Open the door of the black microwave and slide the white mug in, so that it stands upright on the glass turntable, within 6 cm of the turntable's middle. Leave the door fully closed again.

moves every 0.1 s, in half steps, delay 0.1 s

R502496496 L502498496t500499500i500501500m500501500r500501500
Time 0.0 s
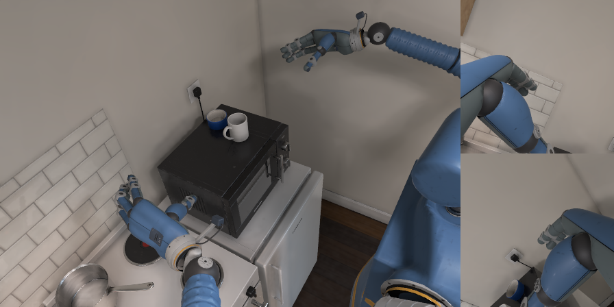C544 R544692577413533462463510593154t526483696i537667699m507668700r478668694e708703525 L426693417492539592590542490154t526517696i537333699m507332700r478331694e480655249

L510504502503502500500t500491502i500509501m500509500r500509500
L525514510504508502500t500489501i500512501m500512500r500512500
L548530525508514501500t500484501i500514501m500512500r500512500
L571544536513520502500t500488500i500512500m500512500r500512500
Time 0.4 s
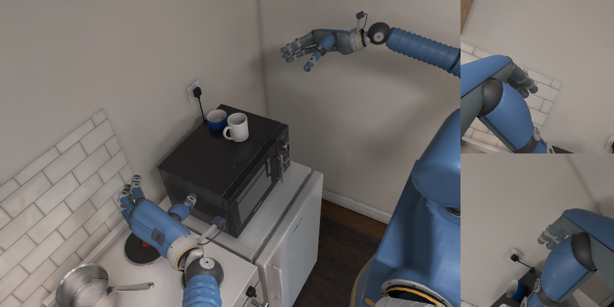C544 R544692577413533462463510593154t526483696i537667699m507668700r478668694e708703525 L428694419493538592590543489138t527507698i537344700m507342700r478342694e479656250

L590556546517524501500t500488500i500511500m500512500r500512500e453558538
L604562550520528501500t500488500i500511500m500512500r500512500e448562553
L614564552524528500500t500488500i500512500m500512500r500512500
L620564553524526500500t500489500i500511500m500512500r500512500
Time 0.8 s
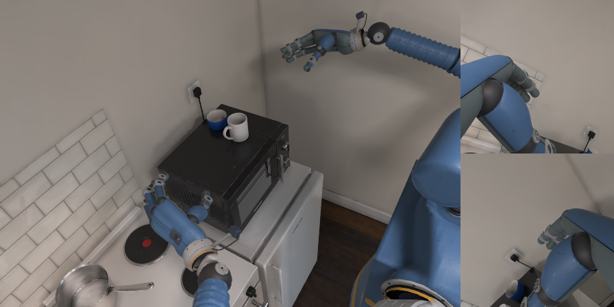C544 R544692577413533462464510593154t526483696i537667699m507668700r478668694e708703525 L442703427505530595587546481107t527491698i537359700m507357699r478357694e473664254

L624564552524522498500t500490500i500511500m500512500r500512500
L628562550524520498500t500491500i500512500m500512500r500512500
L631560548524516495500t500491500i500512500m500512500r500512500
L633558547524514495500t500491500i500512500m500512500r500512500
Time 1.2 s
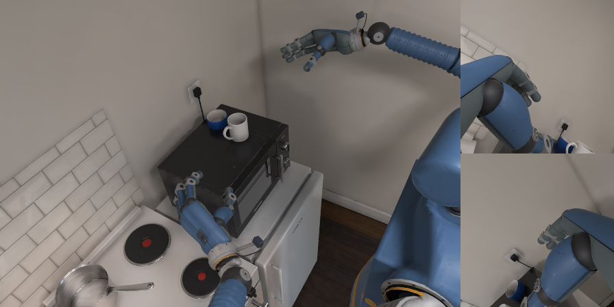C544 R544692577413533462463510593154t526483696i537667699m507668700r478668694e708703525 L462712436515517597585549478079t527478698i537375700m507373700r478373694e464673266

L634558545524508495500t500491500i500512500m500512500r500512500
L634558545523504493500t500491500i500506500m500505500r500505500
L636560547522498492500t500491500i500504500m500505500r500505500
L634560548521494490500t500494499i500505499m500503499e480634679
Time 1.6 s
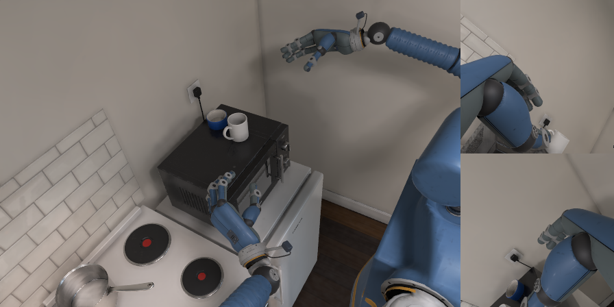C544 R544692577413533462464510593154t526483696i537667699m507668700r478668694e708703525 L483721443519504598585549482056t527467698i537387700m507385700r478385694e456685288

L632564552518490490500t500499500i500501500m500503500
L629568555514484488500t500494499i500504499m500502500
L622574561508480485500t501484497i500508498m500504499
R500494494 L613582566504476480500t500497500i500501500m500501500
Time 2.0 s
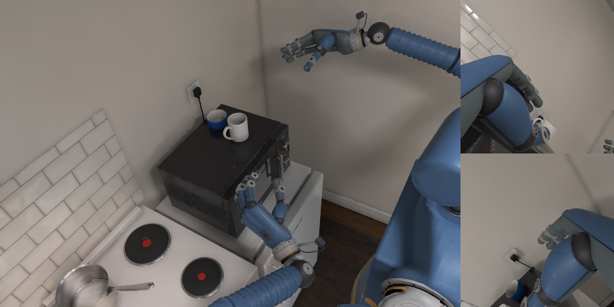C544 R544692577413533462464510593154t526483696i537667699m507668700r478668694e708703525 L504731452511493599589545493045t527461697i537391699m507389699r478387694e454708317

L599588575499476477500t499505501i500495501m500499500
L586594579493474474500
L570596585488476471500e603630622
L557600588483476468500e605616603
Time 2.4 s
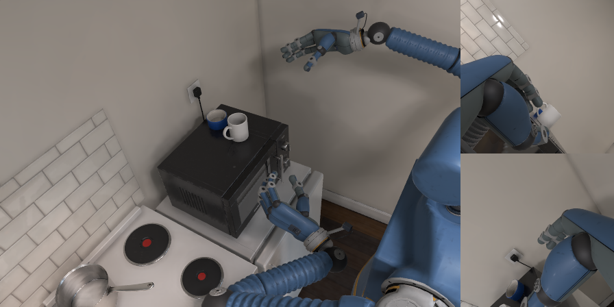C544 R544692577413533462464510593154t526483696i537667699m507668700r478668694e708703525 L518745465495493600594534507047t526461698i537389700m507389699r478387694e466734345

L544602591480478467500e603602586
L534604592478478466500
L524602593477480464500e602586557
L516600589477480464500e600576548
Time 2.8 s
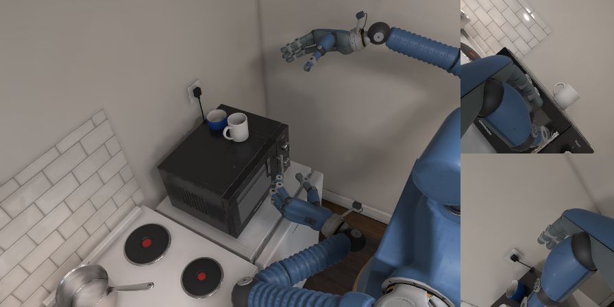C544 R544692577413533462464510593154t526483696i537667699m507668700r478668694e708702525 L525763480481504598597517518048t526462698i537388700m507388699r478387694e483752361

L510588579478484469500e586560539
L505570561482488473500
L501546541487494482500
hold
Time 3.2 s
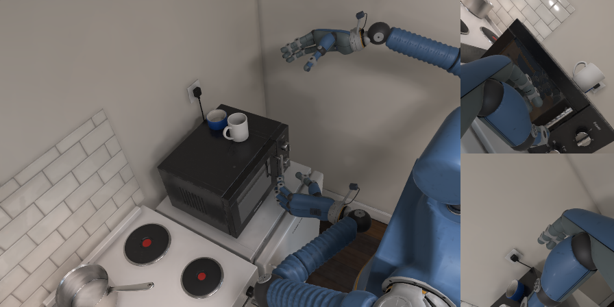C544 R544692577413533462464510593154t526483696i537667699m507668700r478668694e708702525 L527778493473517595596502527048t526462698i537388700m507388699r478387694e499764368

L497508505
hold
hold
hold
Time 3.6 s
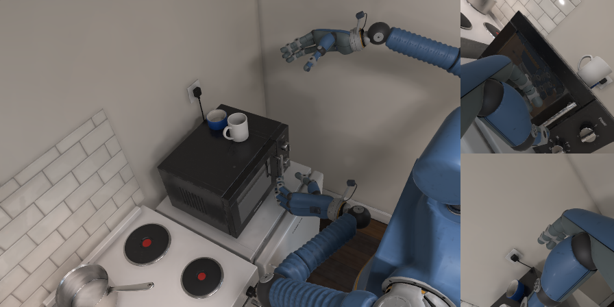C544 R544692577413533462463510593154t526483696i537667699m507668700r478668694e708702525 L526780495474520594596500527048t526462698i537388700m507388699r478387694e501765369

L500496497500500500500
hold
L495496507t500495500i500505500m500504500r500505500
L487498525
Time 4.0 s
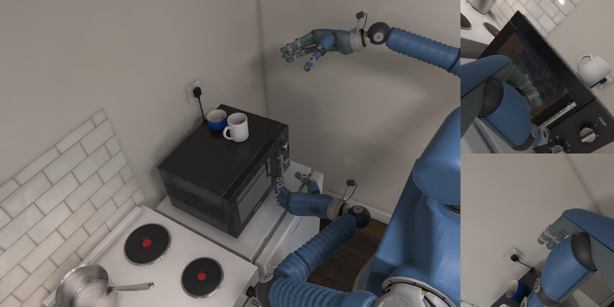C544 R544692577413533462463510593154t526483696i537667699m507668700r478668694e708702525 L526780495474520594596500527048t526462698i537388700m507389699r478388694e500765369

L477498549t500495500i500505500m500504500r500505500
L468498570499500498500t500496500i500505500m500504500r500505500
L468496573t500497500i500505500m500504500r500505500
L471496565t500497500i500505500m500504500r500505500
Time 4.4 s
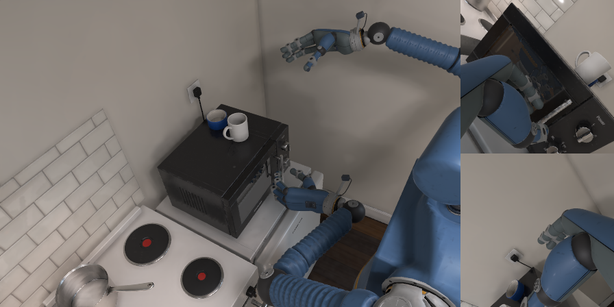C544 R544692577413533462464510593154t526483696i537667699m507668700r478668694e708702525 L523781503474520594596500527035t526455698i537396700m507394699r478395694e501763372

L481494543t500496500i500505500m500504500r500505500
L490496522t500496500i500505500m500504500r500505500
Lt500496500i500505500m500504500r500505500
Lt500496500i500505500m500504500r500505500
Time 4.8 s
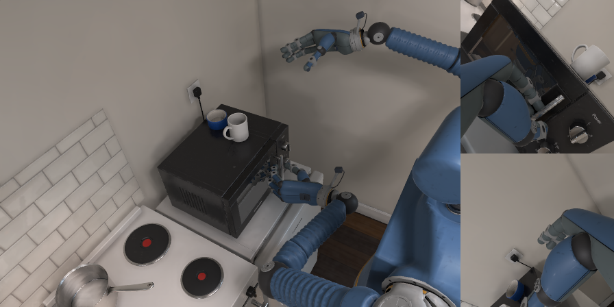C544 R544692577413533462464510593154t526483696i537667699m507668700r478668694e708702525 L520781511474521594596500527025t527451698i537402700m507399699r478401694e503760376

Lt500496500i500505500m500504500r500505500
Lt500496500i500505500m500504500r500505500
Lt500496500i500505500m500504500r500505500
Lt500496500i500505500m500504500r500505500
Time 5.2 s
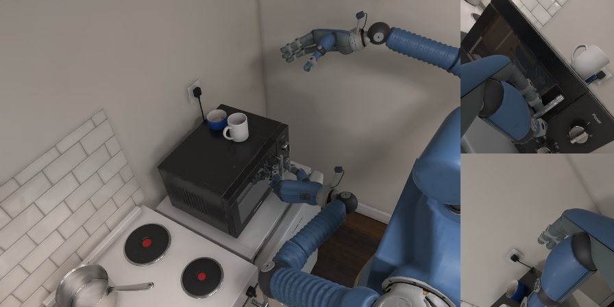C544 R544692577413533462464510593154t526483696i537667699m507668700r478668694e708702525 L519781511474521594596500527014t527446698i537408700m507404699r478408694e502760376

L500494494t500496500i500506500m500504500r500505500
Lt500496500i500506500m500504500r500500499
L503492495t500499500m500504500r500499500
L502494496t500501500i500501499m500504500r500499500e508506503
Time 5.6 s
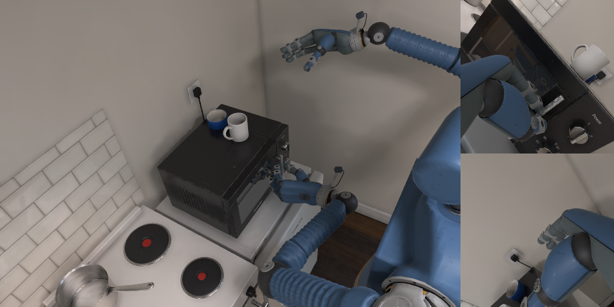C544 R544692577413533462463510593154t526483696i537667699m507668700r478668694e708702525 L519780510474521594596500527006t527443698i537413701m507409699r478411693e502760376

Lt500493498i500506498m500501499
Lt502480494i500513496m500503498r500503499
Lt503468489i499519493m500507496r500504498
Rt500503501i500497501m500497500r500497500 L503496495t504465487i499521491m500509496r500505498
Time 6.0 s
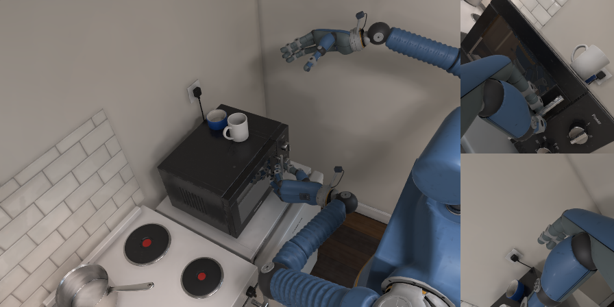C544 R544692577413533462464510593154t526483696i537667699m507668700r478668694e708702525 L519780511474521594596499527003t527441698i537415700m507410699r478411694e502761376

Rt500511502i500489501m500488500r500488500 L509496487500504500500i498522491m501510496
Rt500511501i500489501m500488500r500488500 L519496476500508500500
Rt500511500i500489500m500488500r500488500 L531496463500514500500
R499496493t500510500i500489500m500488500r500489500 L542496448500520500500
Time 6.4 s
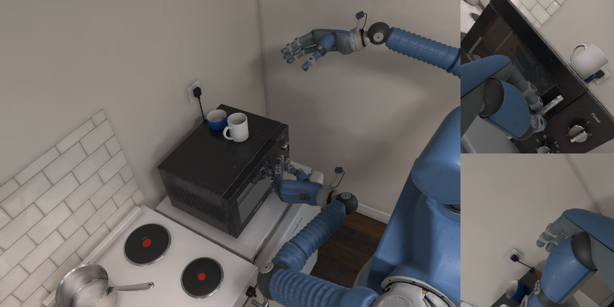C544 R544692578413533462463510593136t527494698i537655700m507656700r478657694e708702525 L521780510476522595597500525002t526440698i536415700m508410699r478411693e502761375

R488506486500498503500t500503501i500498500m500499500r500494500 L555496429503528500500
R469520479497496505500t500514502i500493501m500496500r500495500 L560496414503536500500e439496429
R437540467494492511500t500501500i500501500m500499500 L564496397503542500500e426490411
R411552458491490513500t500512500i500493500m500494500 L564496384502546499500e419480401
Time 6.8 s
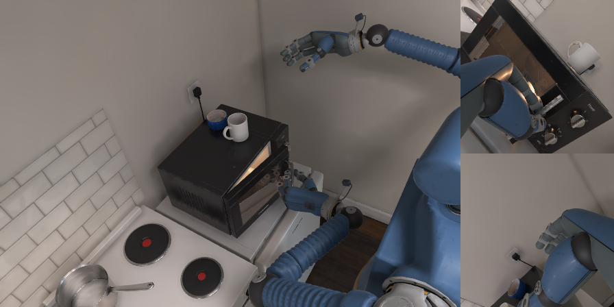C544 R541694576414531461462510592117t527505699i537647701m507649700r478648694e708702525 L530780499491521597600500509001t526440698i536416700m508411699r478412693e495760368

R392560451489492515500t501521500i500487501m500492500 L557496377502548499500e413468393
R382562452488494513500t500496499i500501499m500498500 L551496372502548499500e412458389
R386554456487500509500t500490499i500504499 L539496377503544500500e417452389
R392544461488504505500i500507499m500503500 L530496384502540499500e427448394
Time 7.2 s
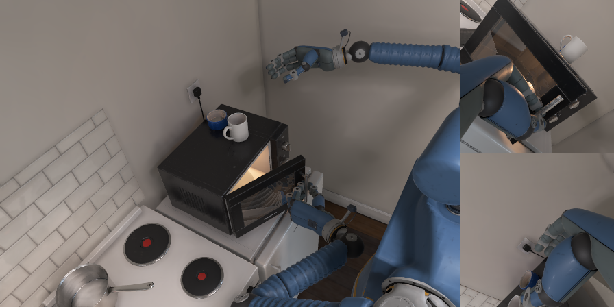C544 R524703568414521453455512588105t527512699i537642700m507644700r478647694e701692530 L541780480516522596599500484001t526440698i536416700m508411699r478412693e481757351

R401534464490506501500 L522496399502536499500e436446402
R419524467494508500500 L514496419502528499500
R441516474496510498500 L508496435502522499500
R459508483497512497500 L505496448502518499500
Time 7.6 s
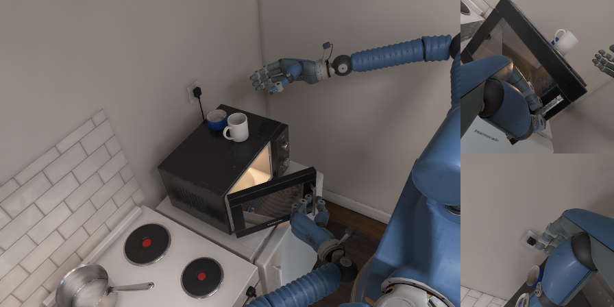C544 R508709562413517454456516588116t527504698i537646700m507646700r478647694e686675536 L546780464533521592594500466000t526440698i536416700m508411699r478412693e471749335

R468502488499514496500 L504494452500516500500
R464504483498512494500e402392484 L503494455500516500500
R459506480499512496500e405416487 L503496455500516500500
R455506470499514496500e396418481 L501496446502518499500
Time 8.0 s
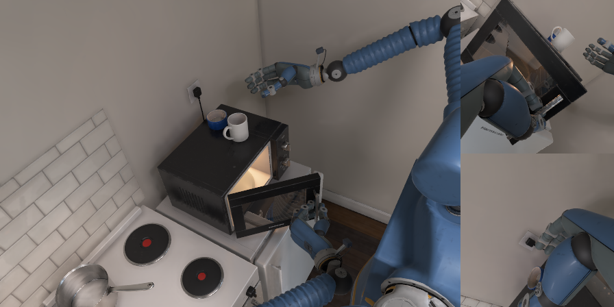C544 R502711561410517460463517591116t527504698i537646700m507646700r478647694e671651533 L546780457541521589591500458000t526440698i536416700m508411699r478412693e466744326

R456508459500520494500e382408470 L499496435502522499500
R457510450500526494500e366398458 L497496423500526497500
R460510442502532493500e359404450 L491494410499530498500
R470514431505538493500e356418447 L485494397500536497500
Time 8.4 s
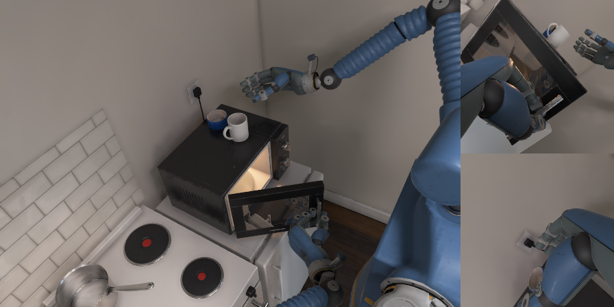C544 R495712557406519471474518595116t527504698i537646700m507646700r478647694e655636529 L547780447552521583585500447000t526440698i536416700m508411699r478412693e462737315

R483518422506542495500 L477494388502540499500
R498520418507542496500 L470494386502540499500
R508520417509538498500 L466494390500538500500
R514520422510534499500 L463494399498536501500
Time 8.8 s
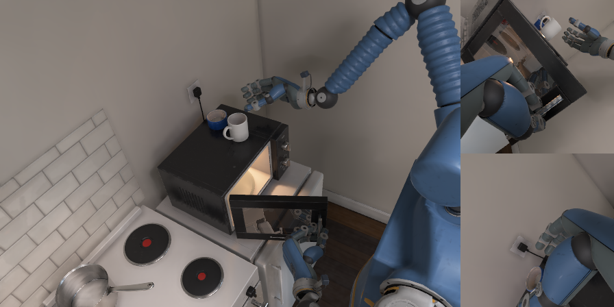C544 R492715547403522495498515599116t527504698i537646700m507646700r478647694e633621518 L544780429568520570572500430000t526440698i536416700m508411699r477412693e459723292

R520520425510532499500 L460496411498534501500e506410418
R524520427508530501500 L459492416497532500500e499400450
R527522424510530502500 L455492420499532498500
R533526419511530501500 L450492421499532498500
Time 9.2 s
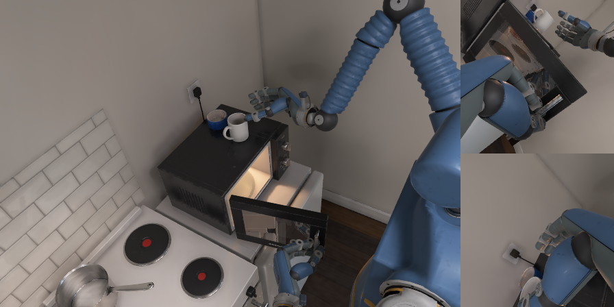C544 R496718537404523516518509598116t527504698i537646700m507646700r478647694e613617508 L537780413580521556558500418000t525440698i536416700m508411699r477411693e460709275

R536526416514530501500 L447492424500534500500
R535524425511526501500 L451492434499532498500
R529518438508520501500 L463492448499526498500
R518512463504510502500 L479492470499518498500
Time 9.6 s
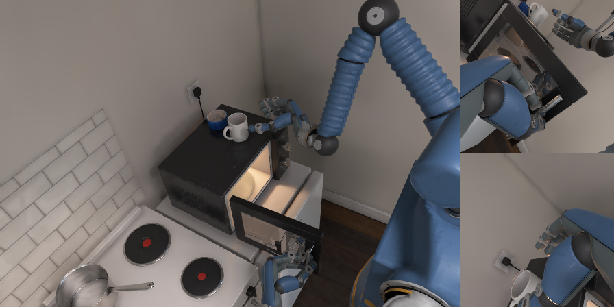C544 R502722526409522534535501594116t527504698i537646700m507646700r478647694e594620500 L529780400588521543544500410000t525439697i536416700m508411699r477411693e459693276

Lt506467487m500509495r501504499
R505502493500498503500
hold
hold
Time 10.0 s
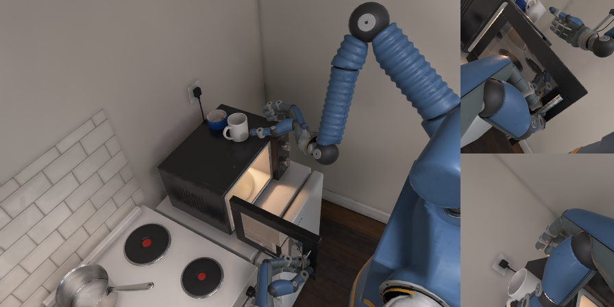C544 R503724524410521538539499592116t527504698i537646700m507646700r478647694e587622497 L527780398590521538538500408000t526439697i536416700m507411699r478411694e458687280

hold
hold
hold
R504494499
hold
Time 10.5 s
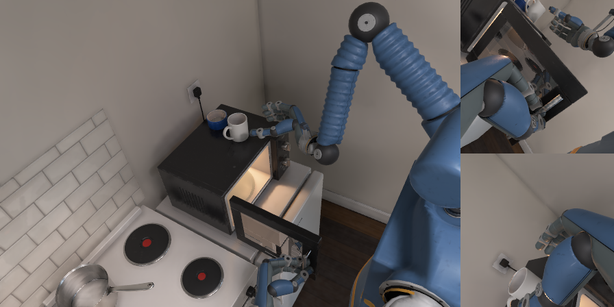C544 R503724523410521537538500593116t527504698i537646700m507646700r478647694e587622497 L526780397590521537538500408000t526439697i536416700m507411699r478411694e457687280

hold
hold
R488504508i500499500m500498500r500499500
R469512516t500504500i500496500m500495500r500495500
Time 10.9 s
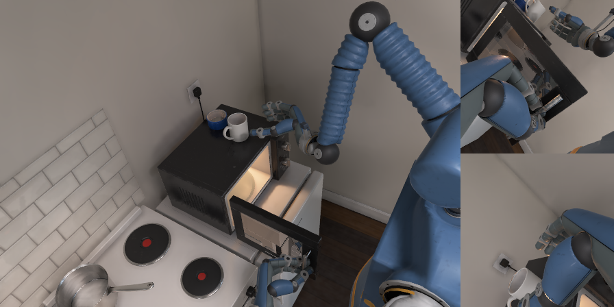C544 R503723523410521537538500593116t527504698i537646700m507646700r478647694e587622497 L526780398590521537538500408000t526439697i536416700m507411699r478411694e457687280

R440524528
R419534538i500496500m500495500r500495500
R408538543t499503500i500496500m500495500r500495500
R410536543t499503500i500496500m500495500r500495500
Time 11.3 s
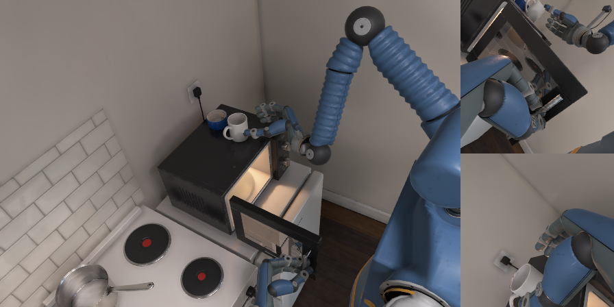C544 R495727526409521537538500593108t527507698i537642700m507641700r478642694e583626498 L526780398590521537538500408000t526439697i536416700m507411699r478411694e457687280

R425526536t500503500i500496500m500495500r500495500
R443516526t500503500i500495500m500495500r500495500
R468506515t500503500i500495500m500495500r500495500
R487502506t500504500i500495500m500495500r500495500 Lt507468487
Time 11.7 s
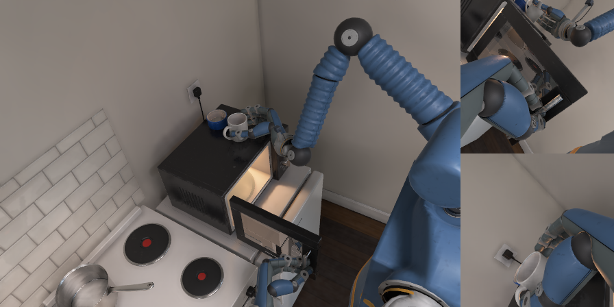C544 R481732533409520537538500592099t526511698i537636700m507634700r478635694e577633498 L526780398590521537538500408000t526439697i536416700m507411699r478411694e457687280

Rt500504500i500495500m500495500r500495500
Rt500504500i500495500m500495500r500495500
Rt500504500i500495500m500495500r500495500
Rt500504500i500495500m500495500r500495500
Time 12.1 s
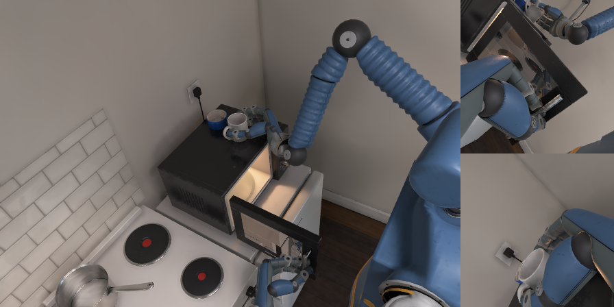C544 R479733534410521537538500593088t526515698i537630700m507628700r478629694e577634498 L526780398590521537538500408000t526439697i536415700m507411699r478411694e457687280

Rt500504500i500495500m500495500r500495500
Rt500505500i500495500m499500500r500495500
Rt500505500i500495500m500501500r500495500
Rt500505500i500495500r500499500
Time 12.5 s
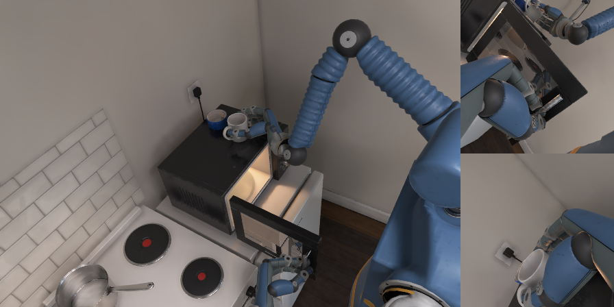C544 R479733534410521537538500593078t526520698i537624700m507624700r478623694e577634498 L526780398590521537538500408000t526439697i536416700m507411699r478411694e457687280

Rt500505499i500497499m500497499r500499500
Rt501519498i500491499m500493499r500497499
Rt503532495i500484497m500490498r500495499
Rt503535494i500481497m500491498r500495499
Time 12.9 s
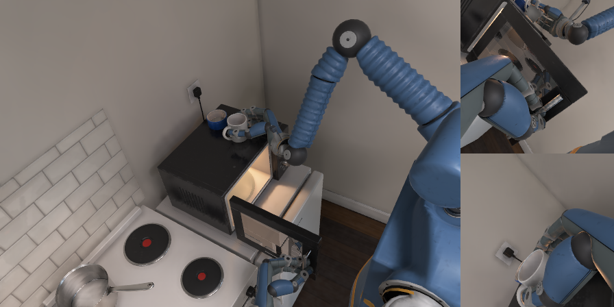C544 R479733533410521537538500593073t526523698i537621700m507622699r478621694e577634498 L526780397590521537538500408000t526439697i536415700m507411699r478411694e457687280

R508496503t503537493i500478496m500489498r500495499
hold
Rt502536493
hold
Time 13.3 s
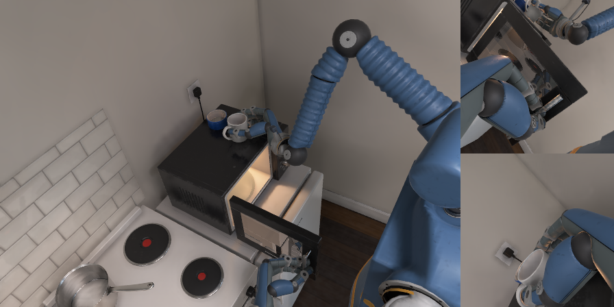C544 R479733534410521537538500593070t527525698i537620700m507621699r478620693e577634498 L526780397590521537538500408000t526439697i536416700m507411699r478411694e457687280

hold
R509478495
R518460487e512476490
R537448463e517462483
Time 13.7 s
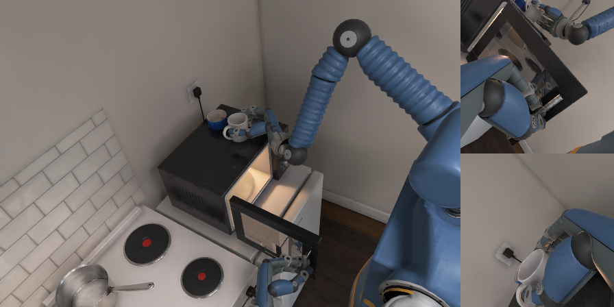C544 R479733534410521537538500593070t527525698i537620700m507621699r478620693e577633499 L526780398590521537538500408000t526439697i536416700m507411699r478411694e457687280

R554452434e513460475 Le498508507
R572466409e502470472
R580482394
R582492387500498503500
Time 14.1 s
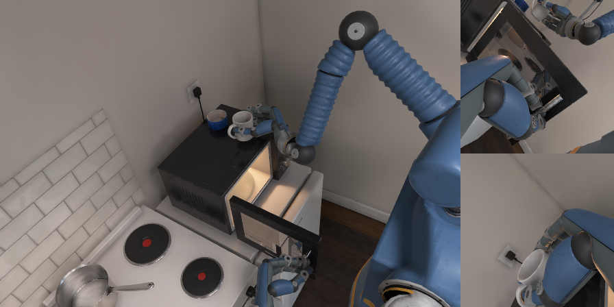C544 R486726526410522537538500593070t527525698i537620700m507621699r478620693e580626495 L527780398590521537538500408000t526439697i536415700m507411699r478411694e458687280

R584498386
R582502384e456508459
R581512385e437506425
R567538394501496502500e415530417
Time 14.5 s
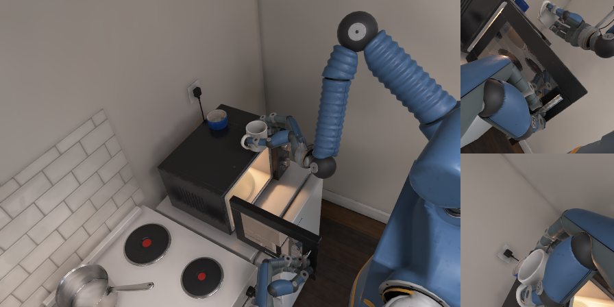C544 R500725507410521537538500593070t527525698i537620700m507621699r478620693e577625489 L526780397590521537538500408000t526439697i536415700m507411699r478411694e458687280

R549568407e398568427
R525602431e386598429
R506624452e385616425 Lt508469488i500522490r501505498
R493636467e394628433
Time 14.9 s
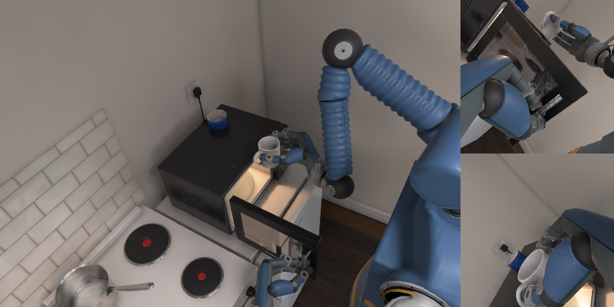C544 R508734491409521536537500593070t527525698i537620700m507621699r478620693e562632477 L526780397590521537538500408000t526439697i536415700m507411699r478411694e457687280

R488638471e413636454
R489638472e430638471
R489636475
R490632477
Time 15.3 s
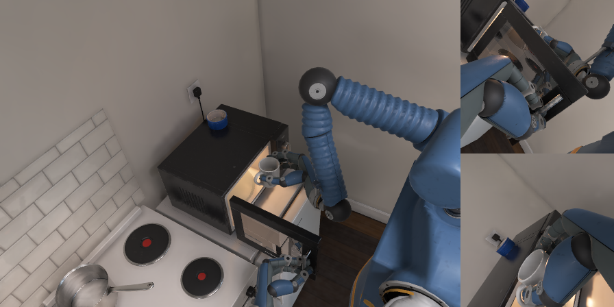C544 R506756486409519536536499593070t527525698i537620700m507621699r478620693e546654467 L526780397590522537538500408000t527439697i538417700m507411699r478411693e458687280

R490622477e469626498
R493600480t501536493m501489497e482606507 L508492501
R495574485e491576508
R499544493
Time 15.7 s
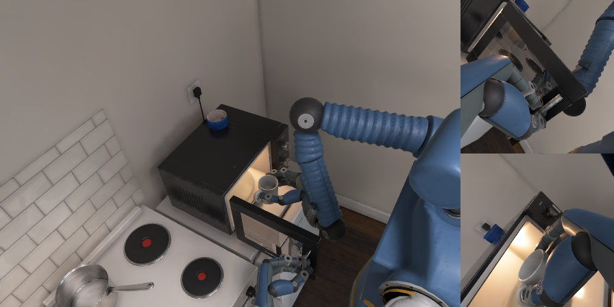C544 R504777483409519536536499593070t527525698i537620700m507621699r478620693e540676465 L526780397590522537538500408000t527439697i538417699m507411698r478411693e458687280

hold
hold
R504496499
hold
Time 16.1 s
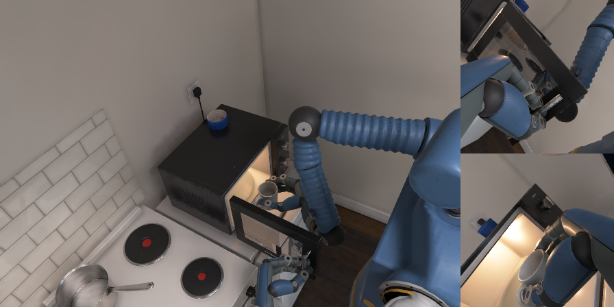C544 R503783482409520536536500593070t526525698i537620700m507621699r478620693e539682465 L526780397590522537538500408000t527439697i538417699m507411698r478411693e458687280

hold
hold
R503496500
hold
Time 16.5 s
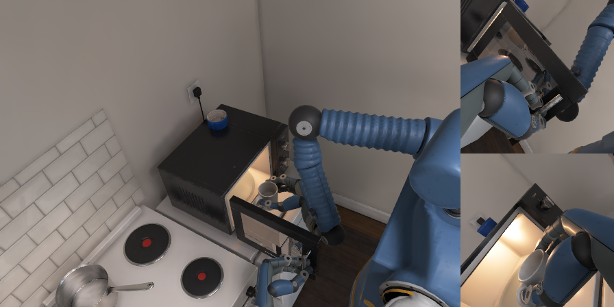C544 R503783481409521536536500593070t526525698i537620700m507621699r478620693e539682466 L526780397590522537538500408000t527439697i538417699m507411698r478411693e458687280

hold
R485496510
R469496522
R440496541
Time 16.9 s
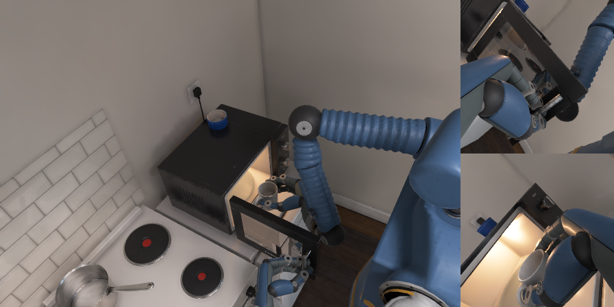C544 R503783482409521535536500593070t526525698i537620700m507621699r478620693e539682466 L526780397590522537538500408000t527439697i538417699m507411698r478411693e458687280

R422498554
R409498563
R403498568
R401496572
